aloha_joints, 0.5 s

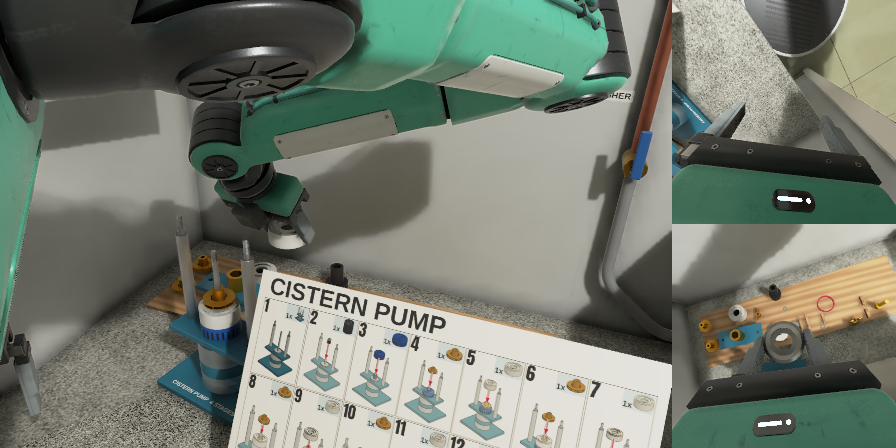R joints 59 64 -90 122 31 -90 -62, 495 -396 1019, 36 -45 -82, -78 -62 0, 56. L joints 13 10 -54 116 18 -115 61, 347 3 942, 0 0 -100, 0 100 0, 110. Torso joints 837. Base. Camera -203 -198 1402, 83 -32 -46, -36 -93 0
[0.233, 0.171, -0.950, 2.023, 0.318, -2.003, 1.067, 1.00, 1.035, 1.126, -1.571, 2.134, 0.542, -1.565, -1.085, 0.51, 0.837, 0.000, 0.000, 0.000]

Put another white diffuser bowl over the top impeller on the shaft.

[0.234, 0.170, -0.951, 2.024, 0.318, -2.005, 1.068, 1.00, 1.098, 0.961, -1.530, 2.292, 0.636, -1.858, -0.981, 0.42, 0.837, 0.000, 0.000, 0.000]
